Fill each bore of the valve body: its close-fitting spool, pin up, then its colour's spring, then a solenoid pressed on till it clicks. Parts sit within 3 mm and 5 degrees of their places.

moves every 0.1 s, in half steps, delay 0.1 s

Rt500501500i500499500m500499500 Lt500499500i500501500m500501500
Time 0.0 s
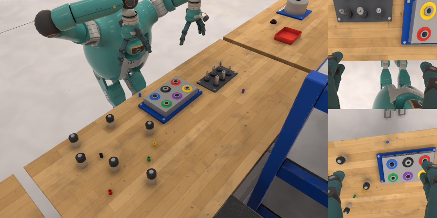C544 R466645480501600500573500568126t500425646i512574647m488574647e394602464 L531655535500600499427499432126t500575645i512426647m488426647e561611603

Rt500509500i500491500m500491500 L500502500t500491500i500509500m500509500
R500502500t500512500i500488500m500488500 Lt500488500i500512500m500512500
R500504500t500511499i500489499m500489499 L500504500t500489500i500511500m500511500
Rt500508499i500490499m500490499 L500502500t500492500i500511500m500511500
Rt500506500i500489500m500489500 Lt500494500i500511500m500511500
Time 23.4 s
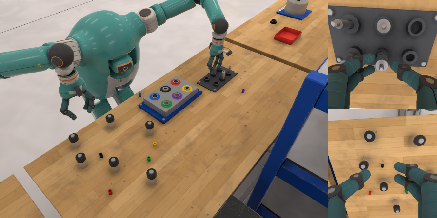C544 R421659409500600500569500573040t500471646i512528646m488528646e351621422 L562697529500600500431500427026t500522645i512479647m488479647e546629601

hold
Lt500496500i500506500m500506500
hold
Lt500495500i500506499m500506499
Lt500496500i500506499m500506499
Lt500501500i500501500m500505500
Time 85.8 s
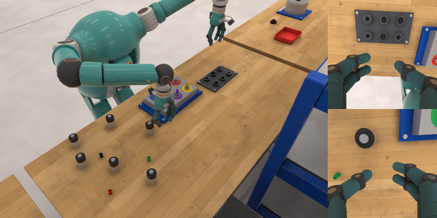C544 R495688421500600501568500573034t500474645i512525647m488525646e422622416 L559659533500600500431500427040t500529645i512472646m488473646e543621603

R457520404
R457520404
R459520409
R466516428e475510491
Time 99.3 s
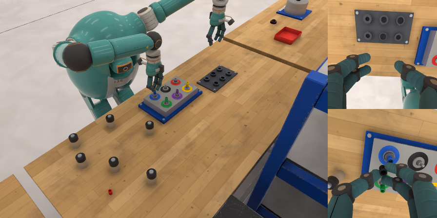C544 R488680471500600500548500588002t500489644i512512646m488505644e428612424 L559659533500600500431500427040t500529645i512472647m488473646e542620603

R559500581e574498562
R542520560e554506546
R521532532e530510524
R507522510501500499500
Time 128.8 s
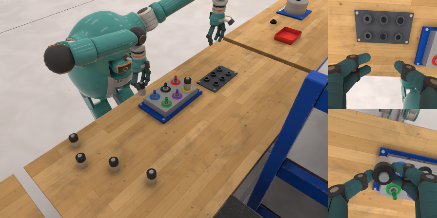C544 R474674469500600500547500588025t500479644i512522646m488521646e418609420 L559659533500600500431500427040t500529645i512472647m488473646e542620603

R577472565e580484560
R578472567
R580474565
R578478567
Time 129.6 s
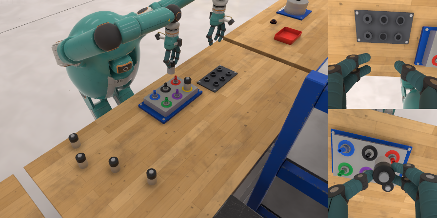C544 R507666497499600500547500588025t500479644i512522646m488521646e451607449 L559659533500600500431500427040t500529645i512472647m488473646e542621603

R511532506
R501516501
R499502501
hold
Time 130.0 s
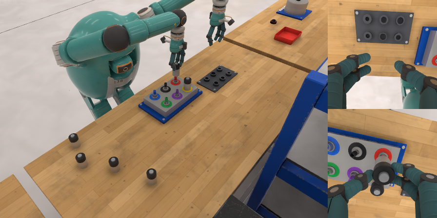C544 R511673501500600500547500588025t500479644i512522646m488521646e455611452 L559659533500600500431500427040t500529645i512472647m488473646e542621603

hold
R500506500503500500500
R499516499504500499500
R499528499504500499500
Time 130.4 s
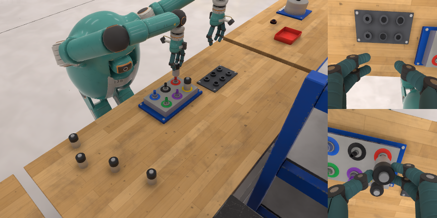C544 R511673501500600501547499588025t500479644i512522646m488521646e455611451 L559659533500600500431500427040t500529645i512472647m488473646e542621603

R500536497
R501536499e507514499
R500530500e507510502
R499522501e504510499
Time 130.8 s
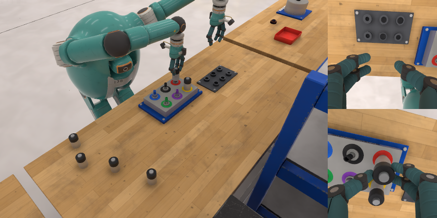C544 R511680500501600503547497588025t500479644i512522646m488521646e456615449 L559659533500600500431500427040t500529645i512472647m488473646e542621603

R500516500e500504497
R500514500
R500514500
R499518499
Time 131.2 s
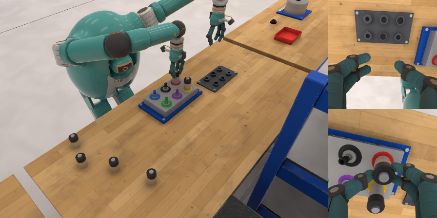C544 R511684500501600502547497588025t500479644i512522646m488521646e456616449 L559659533500600500431500427040t500529645i512472647m488473646e542620604

R499522499
R500526500
R499530499
R499532499
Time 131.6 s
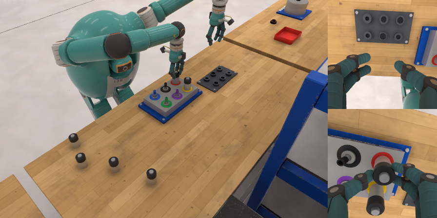C544 R511685500502600503547497588025t500479644i512522646m488521646e456617449 L559659533500600500431500427040t500529645i512472647m488473646e542620604

hold
hold
R501518499
R500506500
R500500500
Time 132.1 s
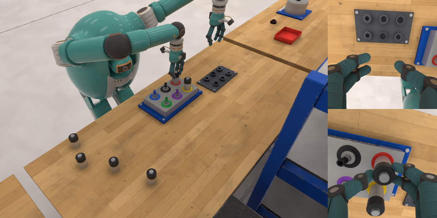C544 R511685500501600503547497588025t500479644i512522646m488521646e456617449 L559659533500600500431500427040t500529645i512472647m488473646e542620604

R500496500
R500494500
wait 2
R500498500t500520492i500484495m500484495
R500500500t500501500i500499500m500499500
Rt500499500i500501500m500501500
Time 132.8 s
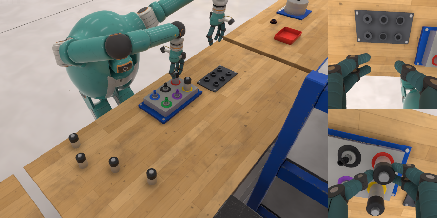C544 R511685500501600503547497588027t500478645i512523647m488521647e457617449 L559659533500600500431500427040t500529645i512472647m488473646e542620604

Rt500498500i500502500m500502500
Rt500497500i500503500m500503500
Rt500492500i500507500m500509500
Rt500489501i500510500m500511500
R500498500t500492501i500507500m500508500
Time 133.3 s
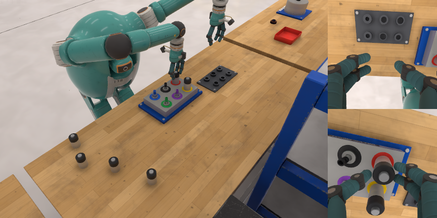C544 R511685500501600503547497588040t500471645i512529647m488528647e457617449 L559659533500600500431500427040t500529645i512472647m488473646e542620604

R501484499
R499466496
R492442483500498500500e480468494
R483430467500494500500e468464480
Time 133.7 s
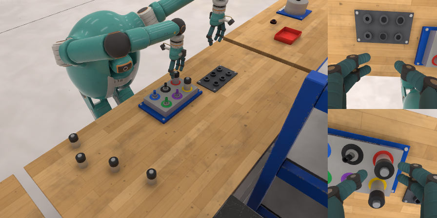C544 R511680500501600503547497588051t500466646i512534647m488534647e456615449 L559659533500600500431500427040t500529645i512472647m488473646e542620604

R468442439500492500500e455472457
R458468419499490501500e444488437
R454490409500488500500e442500431
R451508406500488500500e436510428
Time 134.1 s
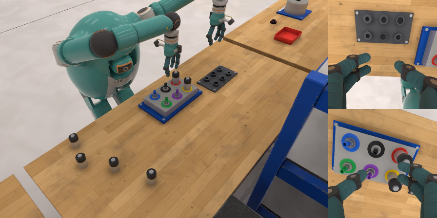C544 R504669486501600502541498591051t500466646i512534647m488534647e446609440 L559659533500600500431500427040t500529645i512472647m488473646e542620604

R451514406499488501500e433512434
R451514406499488501500e434516441
R452516408499488501500e430516445
R452516408500490500500
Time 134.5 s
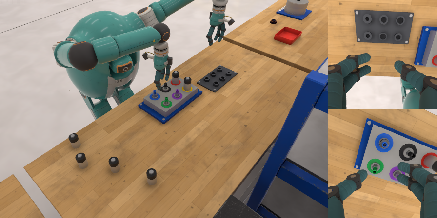C544 R493672466500600502533498594051t500465646i512534647m488534647e432612426 L559659533500600500431500427040t500529645i512472647m488473646e542620604

R452514408500490500500
R452516408499488501500
R452514408497488500500e428516469
R452514408499488501500e426516473
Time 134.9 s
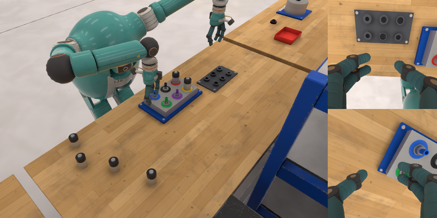C544 R482676446500600502524498597051t500465646i512534647m488534647e416617416 L559659533500600500431500427040t500529645i512472647m488473646e542620604

R452514408499488501500e429514479
R452516408500488500500
R452516408500488500500
R452516408497490500500
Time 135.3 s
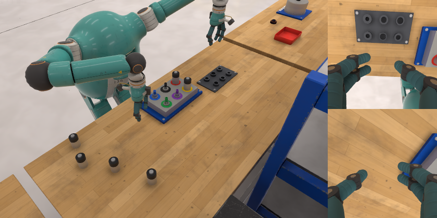C544 R472679426500600502516498599051t500465646i512534647m488534647e400620411 L559659533500600500431500427040t500529645i512472647m488473646e542621604

R451514406497490500500
R452514408499488501500e449508498
R452516408500488500500
R454514409499488499500
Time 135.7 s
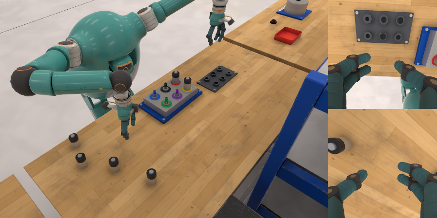C544 R461682405500600501507499600051t500465646i512534647m488534647e388624409 L559659533500600500431500427040t500529645i512472647m488473646e542621603

R454516409497488500500
R456514415497490500500
R466512434499492501500
R476508454500494500500
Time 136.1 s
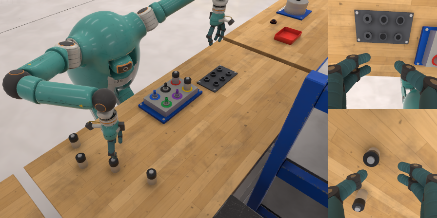C544 R451685387500600500500500600051t500465646i512534647m488534647e380627409 L559659533500600500431500427040t500529645i512472647m488473646e542621604

R490502477
R496500493
hold
hold
R501520501t500505500i500496500m500496500
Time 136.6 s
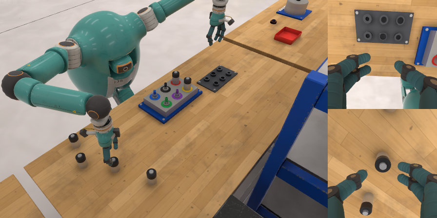C544 R448686382500600500497500600051t500465646i512534647m488534647e379628409 L559659533500600500431500427040t500529645i512472647m488473646e542620603

R501540501i500495500m500495500e500502500
R500548500i500495500m500495500e503508497
R501540499t500510498i500493499m500493499
R500532500t500502500i500499500m500499500
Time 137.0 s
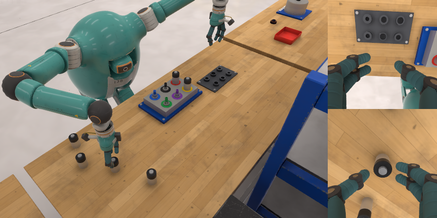C544 R448692382500600500497500600043t500470646i512530647m488530647e379629409 L559659533500600500431500427040t500529645i512472647m488473646e542621603

R500520500t500499500i500499500
R500508500i500501500m500501500
hold
hold
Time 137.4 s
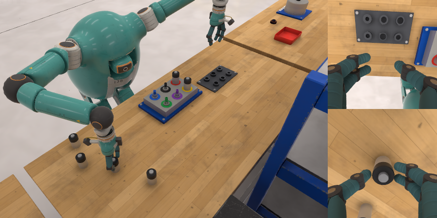C544 R449697382500600500497500600039t500472645i512528647m488528647e379631408 L559659533500600500431500427040t500529645i512472646m488473646e542621603

hold
Rt500505500i500495500m500495500
hold
Rt500505500
Rt500505500i500495500m500495500
Rt500499500i500499500m500495500
Rt500507498i500495499m500495499
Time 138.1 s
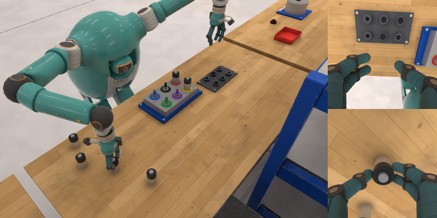C544 R448697382500600500497500600030t500476646i512523647m488523647e379631408 L559659533500600500431500427040t500529645i512472647m488473646e542621603

Rt500523490i500483494m500484494
Rt500536481i500473489m500474489
R503490503t500538478i500470486m500471486
R505474509i500469486m500470486
R519458526m500469486
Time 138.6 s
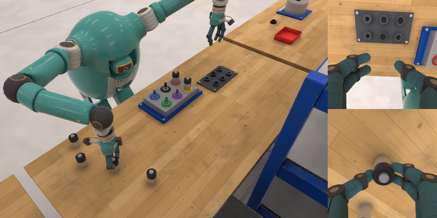C544 R449697382500600500498500600026t500479644i512522646m488522646e379631408 L559659533500600500431500427040t500529645i512472647m488473646e542621603

R536452554
R552456577499500501500
R560464589e545478502
R563472591e552476503
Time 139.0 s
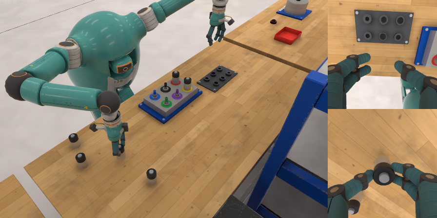C544 R456688393500600500498500600025t500479644i512522646m488522646e383628409 L559659533500600500431500427040t500529645i512472647m488473646e542621603

R562476593
R562476593
R563476591
R562476590e570482514
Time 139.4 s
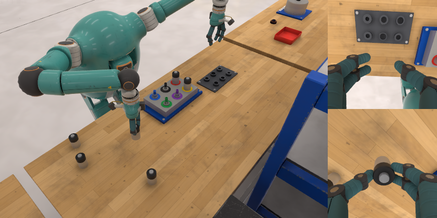C544 R469682413499600499498501600025t500479644i512522646m488522646e395624409 L559659533500600500431500427040t500529645i512472647m488473646e542621603

R562478593e574482518
R562476593e577480524
R563474591e580480530
R563478591e579482535
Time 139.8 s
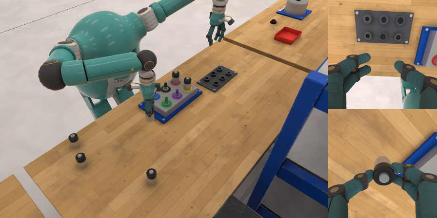C544 R483677432500600499498501600025t500479644i512522646m488522646e412620413 L559659533500600500431500427040t500529645i512472647m488473646e542620603

R563478591e579484541
R563476591e577482548
R563476591e579484555
R562482590e578488561
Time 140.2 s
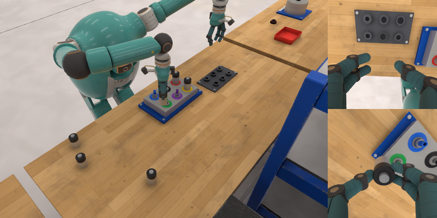C544 R497672452500600499498501600025t500479644i512522646m488522646e429616422 L559659533500600500431500427040t500529645i512472647m488473646e542621603

R560488589e573492564
R551500575e559500555
R535516552t500536480m500469485e543510537
R519520526e522510518
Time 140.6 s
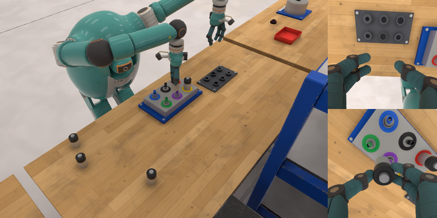C544 R510670471499600499498501600025t500479644i512522646m488522646e445615435 L559659533500600500431500427040t500529645i512472647m488473646e542620603

R507510510
hold
hold
hold
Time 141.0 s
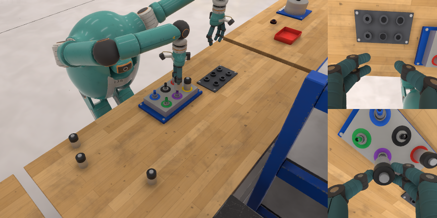C544 R512673474500600499498501600025t500479644i512522646m488522646e448616438 L559659533500600500431500427040t500529645i512472647m488473646e542620603

R497506497506500500500
R494516497510500499500
R496528496
R499536499
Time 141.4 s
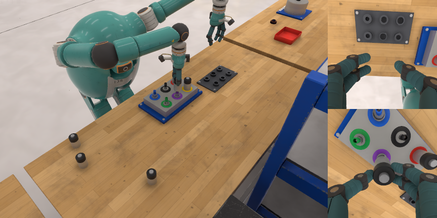C544 R512675474500600504498496600025t500479644i512522646m488522646e447618436 L559659533500600500431500427040t500529645i512472647m488473646e542620604

R500536500
R500532500
R500522500
R499516501
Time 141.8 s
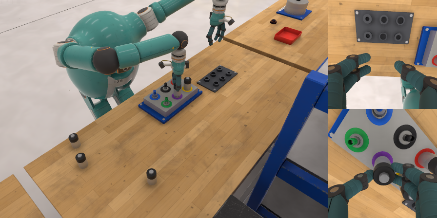C544 R512683474500600504498496600025t500479644i512522646m488522646e447622434 L559659533500600500431500427040t500529645i512472647m488473646e542620603

R500514500
R500514500e500500500
R500514500
R500522500
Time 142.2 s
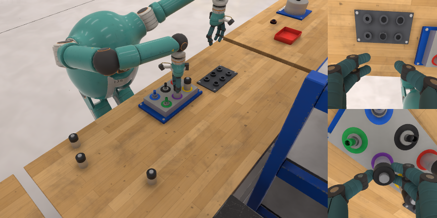C544 R512685474501600504498496600025t500479644i512522646m488521646e448623434 L559659533500600500431500427040t500529645i512472647m488473646e542620603

R500526500
R499530499t500536479i500470487m500470487
R499532499
hold
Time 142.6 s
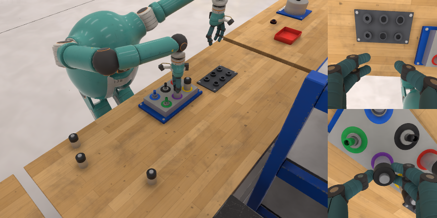C544 R512685474502600504498496600025t500480644i512522646m488522646e448623433 L559659533500600500431500427040t500529645i512472647m488473646e542620603

hold
R500518500
R500506500
R500500500
R500496500
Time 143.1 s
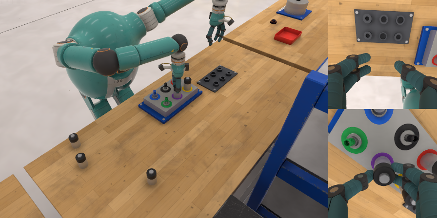C544 R512685474501600504498496600025t500480644i512522646m488522646e448623433 L559659533500600500431500427040t500529645i512472647m488473646e542621603

R500494500
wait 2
R500498500t500520492i500484495m500484495
R500500500t500500499i500499500m500499500
Rt500499500i500501500m500501500
Rt500498500i500502500m500502500
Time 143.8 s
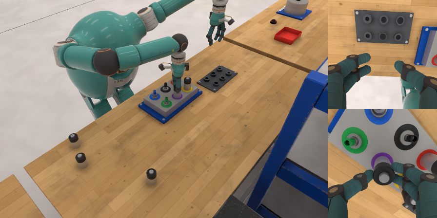C544 R512685474501600504497496600030t500477644i512524647m488523647e448623433 L559659533500600500431500427040t500529645i512472647m488473646e542620603

Rt500498500i500503500m500503500
Rt500492501i500508500m500509500
Rt500489501i500510500m500510500
R500498500t500492501i500507500m500507500
R500482500
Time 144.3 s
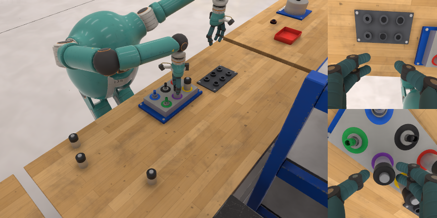C544 R512685474500600504498496600047t500468645i512532647m488532647e448623434 L559659533500600500431500427040t500529645i512472647m488473646e542620603

R499462496t500498500
R494438476e480468496
R488430451e469464488
R480448423e457478472
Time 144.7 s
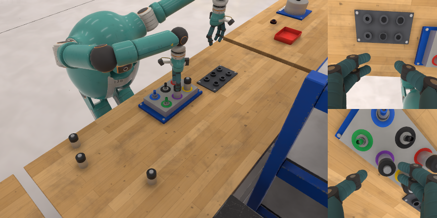C544 R511675470501600504497496600051t500465645i512534647m488534647e446619433 L559659533500600500431500427040t500529645i512472647m488473646e542621603

R475478403497500500500
R473504391
R474514390
R473520391e455514463
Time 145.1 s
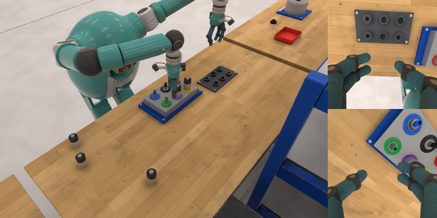C544 R505671449501600503497497600052t500465645i512534647m488534647e436618426 L559659533500600500431500427040t500529645i512472647m488473646e542621603

R473520391
R473520391497500500500
R473522391
R473520391
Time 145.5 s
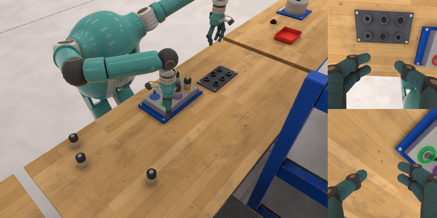C544 R499675426500600502497498600052t500465645i512534647m488534647e426622418 L559659533500600500431500427040t500529645i512472647m488473646e542620604

R474520393e474514483
R474520393497500500500
R474520393
R473522391
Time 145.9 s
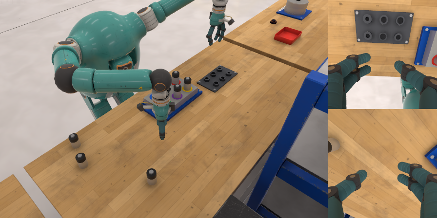C544 R493680402500600501497499600052t500465645i512534647m488534647e420626414 L559659533500600500431500427040t500529645i512472647m488473646e542620604

R473522391
R474520393497500500500
R477518399
R482516421
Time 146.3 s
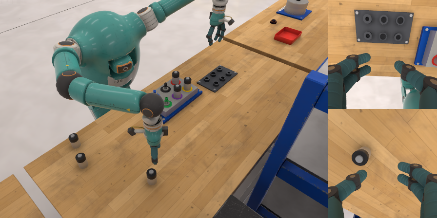C544 R487684379500600501497499600052t500465645i512534647m488534647e420631412 L559659533500600500431500427040t500529645i512472647m488473646e542620604

R486512444
R494506470
hold
hold
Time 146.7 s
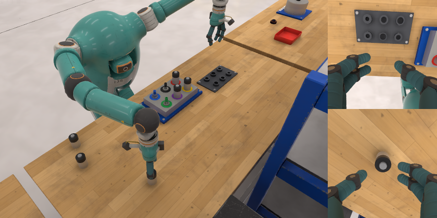C544 R484686369500600501497499600052t500465645i512534647m488534647e425635414 L559659533500600500431500427040t500529645i512472647m488473646e542620603

R500498500499500501500
hold
hold
R500520500t500504500i500496500m500495500e493500498
